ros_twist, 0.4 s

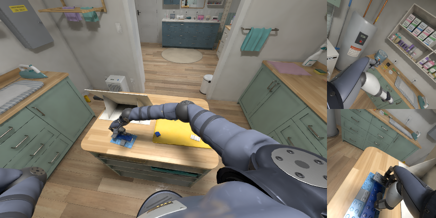R 578 99 59, -9 6 -99, 64 77 -2, 27, tips 16 18 106, 16 76 107, 6 44 73, -10 41 64, -22 39 57. L 414 560 570, 89 35 -29, 38 -93 4, 96, tips 15 12 123, 21 -106 124, 4 -106 125, -13 -107 122, -28 -104 102. Base. Head -23 47. Camera 123 -31 704, 63 -26 -74, -38 -92 0

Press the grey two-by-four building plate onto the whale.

right_twist: {linear: {x: -0.004, y: -0.002, z: -0.046}, angular: {x: 0.00, y: 0.00, z: 0.00}}
right_gripper: {position: 0.027}
right_thumb: {thumb_x: 0.000, thumb_y: 0.000, thumb_z: 0.000}
right_index: {index_x: 0.000, index_y: 0.000, index_z: 0.000}
right_middle: {middle_x: 0.000, middle_y: 0.001, middle_z: 0.003}
right_ring: {ring_x: 0.000, ring_y: 0.000, ring_z: 0.003}
right_little: {little_x: 0.000, little_y: 0.000, little_z: 0.004}
left_twist: {linear: {x: 0.000, y: 0.000, z: 0.000}, angular: {x: 0.00, y: 0.00, z: 0.00}}
left_gripper: {position: 0.096}
left_thumb: {thumb_x: 0.000, thumb_y: 0.000, thumb_z: 0.000}
left_index: {index_x: 0.000, index_y: 0.000, index_z: 0.000}
left_middle: {middle_x: 0.000, middle_y: 0.000, middle_z: 0.000}
left_ring: {ring_x: 0.000, ring_y: 0.000, ring_z: 0.000}
left_little: {little_x: 0.000, little_y: 0.000, little_z: 0.000}
cmd_vel: {linear: {x: 0.000, y: 0.000}, angular: {z: 0.000}}
head: {pan: 0.00, tilt: 0.00}
